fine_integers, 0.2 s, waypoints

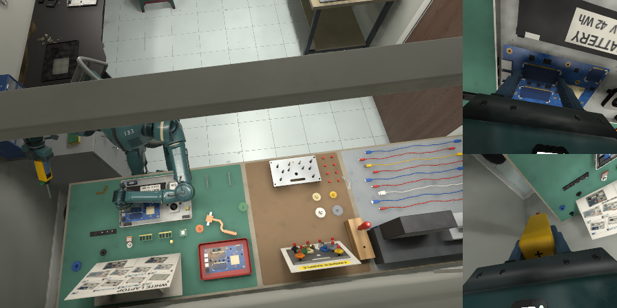R 336 -289 350, 58 -8 -81, 14 99 0, 42. L 389 42 33, 0 0 -100, -26 97 0, 72. Base. Camera 659 643 1529, -39 -9 -92, -14 99 -3
33615,-28874,35015,1798,25140,-544,4183,38937,4217,3312,-4061,31133,-66,7221,0,0,0

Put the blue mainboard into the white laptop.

33596,-28875,35122,1797,25122,-546,3197,38888,4347,3300,-4058,31120,-80,6226,2,-1,-1
